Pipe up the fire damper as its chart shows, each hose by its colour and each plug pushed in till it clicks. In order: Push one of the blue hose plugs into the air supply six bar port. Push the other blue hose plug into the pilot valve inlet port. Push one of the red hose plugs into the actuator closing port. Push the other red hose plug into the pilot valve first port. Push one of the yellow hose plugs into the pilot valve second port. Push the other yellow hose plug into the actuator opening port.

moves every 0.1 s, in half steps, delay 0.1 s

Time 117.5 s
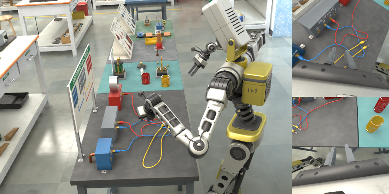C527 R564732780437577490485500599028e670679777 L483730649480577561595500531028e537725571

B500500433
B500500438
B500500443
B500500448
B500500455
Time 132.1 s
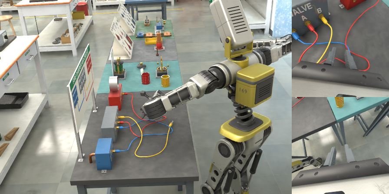C527 R608732789437577513520500598028e706679750 L485755690463578550581500559028e499687594

L542506487499538499500
L542506487499538499500
L543506486500538500500
L543506486500536500500
L543506486499536499500
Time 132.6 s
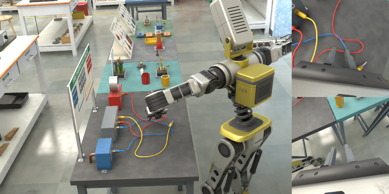C527 R608732789437577513520500598028e706679750 L497756686483578560596501527028e501677591

L543506486499538499500
L543504486500538500500
L543506486500538500500
L545506484499538499500
L542506484499538499500
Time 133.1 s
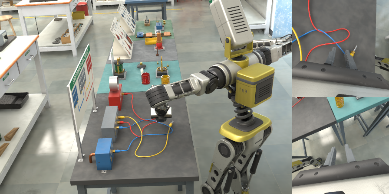C527 R608732789437577513520500598028e706679750 L509758682505579562600500492028e501670591

L538504485500534500500e496486511
L532504488500530500500e497490505
L526502490500522500500e498496504
L516502494500514500500
L507502496
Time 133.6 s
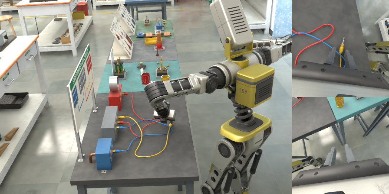C527 R608732789437577513520500598028e706679750 L517759679521579558594500466028e500668593

L503502497500502500500
hold
hold
hold
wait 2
L501510507
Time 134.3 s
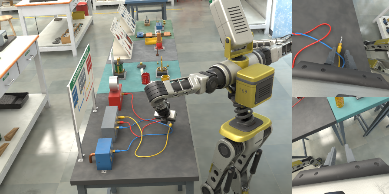C527 R608732789437577513520500598028e706679750 L518759678522579558593500464028e500668593

L502520514500502500500
L504528520
L506530522
L505524517
L505516512
